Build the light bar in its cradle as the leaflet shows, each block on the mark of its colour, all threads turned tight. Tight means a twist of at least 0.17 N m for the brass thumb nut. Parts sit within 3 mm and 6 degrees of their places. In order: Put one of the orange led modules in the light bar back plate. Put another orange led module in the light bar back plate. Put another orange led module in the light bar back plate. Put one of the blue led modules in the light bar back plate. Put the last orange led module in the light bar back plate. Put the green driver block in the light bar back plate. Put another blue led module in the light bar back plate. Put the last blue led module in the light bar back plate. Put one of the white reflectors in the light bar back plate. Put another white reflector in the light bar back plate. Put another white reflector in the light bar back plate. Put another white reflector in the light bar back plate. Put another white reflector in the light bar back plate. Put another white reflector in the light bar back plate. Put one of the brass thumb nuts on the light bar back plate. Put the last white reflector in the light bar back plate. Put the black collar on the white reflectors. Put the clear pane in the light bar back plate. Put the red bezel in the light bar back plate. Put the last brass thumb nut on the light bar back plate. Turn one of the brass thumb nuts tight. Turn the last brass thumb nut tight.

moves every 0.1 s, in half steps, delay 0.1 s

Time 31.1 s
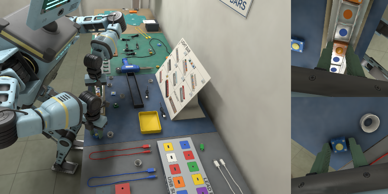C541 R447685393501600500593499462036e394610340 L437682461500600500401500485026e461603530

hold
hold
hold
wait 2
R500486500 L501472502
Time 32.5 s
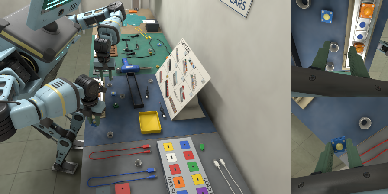C541 R446667398501600500596499472025e395603341 L449667482500600502400500502037e459596555

R487494565500482500500 L552500591503520500500
R485500566501484502500 L552500591503522500500e470508583
R486502568501484502500 L552502591503522498500e467508578
R488502567500484500500 L555500592503522498500e463506573
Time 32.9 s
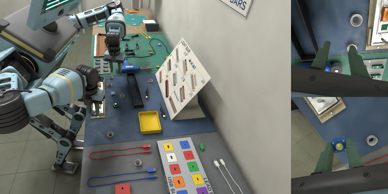C541 R443665412501600500599499485025e404598346 L460667502500600504402499518037e453598575

R488500567500484500500 L553500593503522500500
R488500567500482500500 L555500592502522499500
R486500568500482500500 L553500590502520499500
R486500568500484500500e548482549 L552500591503520498500
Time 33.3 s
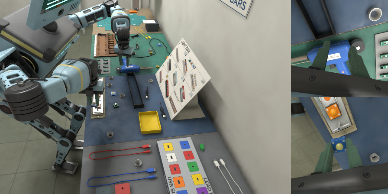C541 R440665427501600500600499498025e416595355 L472667522501600505406500534037e445601591

R487500565501484502500e544480555 L552500591503522498500
R487500565501482502500 L553500593503522498500
R488500567502482499500 L555500592502522499500e470506530
R488500567502484499500 L553500590503522500500
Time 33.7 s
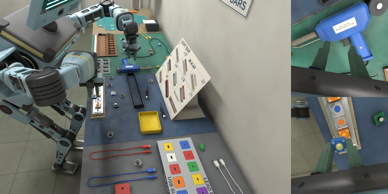C541 R437665442500600500599500511025e426592368 L483667542503600506412500548037e437605601

R488500567500484500500 L553498590503522498500
R487500562500484500500 L553500590503522498500
R490500556500486500500 L555500592502522499500
R493500543501490502500 L553500590502522499500
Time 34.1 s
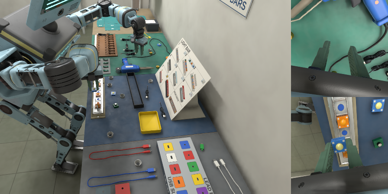C541 R435665456501600500597499523025e434591381 L495668562505600507422499562037e432607606

R494500532501492502500 L553500590503522498500e497502502
R496500518 L553500590502522496500e502498499
L555498592502522496500
L552500591503520498500
